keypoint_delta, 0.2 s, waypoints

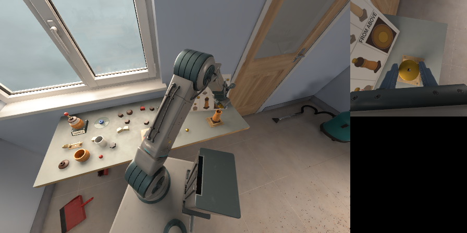R 333 594 577, 42 87 27, 53 1 -85, 43. Base. Head -78 52. Camera 792, 0 78 62, 100 0 0

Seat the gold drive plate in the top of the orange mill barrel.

R499505499506500492495500509 B500500500
